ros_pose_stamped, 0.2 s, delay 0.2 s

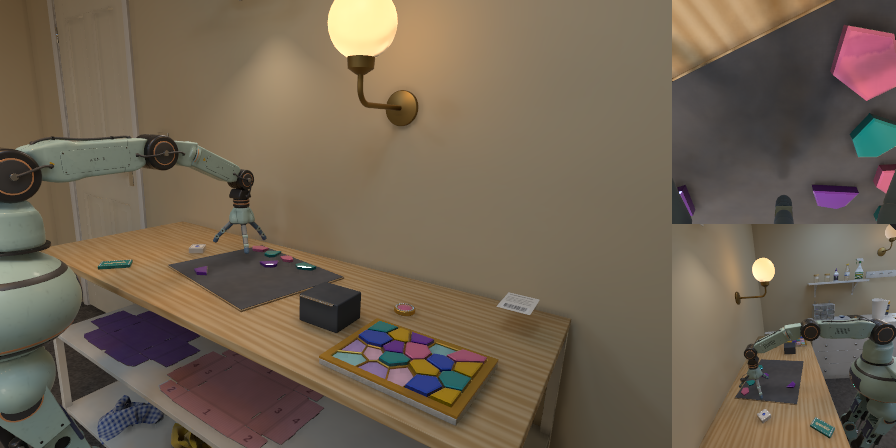R 702 18 44, 1 0 -100, 44 -90 1, 142, tips 0 -108 130, 90 52 134, -90 52 135. Base. Camera -327 -1147 493, 79 57 -23, 59 -81 2
pose: {position: {x: 0.7018, y: 0.0177, z: 0.0437}, orientation: {x: 0.975, y: 0.224, z: 0.007, w: 0.001}}
gripper: {position: 0.1421}
thumb: {thumb_x: 0.0000, thumb_y: -0.1084, thumb_z: 0.1297}
index: {index_x: 0.0901, index_y: 0.0519, index_z: 0.1343}
middle: {middle_x: -0.0902, middle_y: 0.0518, middle_z: 0.1346}
base: {forward: 0.0000, left: 0.0000, turn_left: 0.000}

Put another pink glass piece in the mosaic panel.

pose: {position: {x: 0.7023, y: 0.0170, z: 0.0253}, orientation: {x: 0.975, y: 0.224, z: 0.007, w: 0.001}}
gripper: {position: 0.1416}
thumb: {thumb_x: 0.0000, thumb_y: -0.1118, thumb_z: 0.1263}
index: {index_x: 0.0977, index_y: 0.0564, index_z: 0.1268}
middle: {middle_x: -0.0957, middle_y: 0.0552, middle_z: 0.1283}
base: {forward: 0.0000, left: -0.0002, turn_left: 0.000}
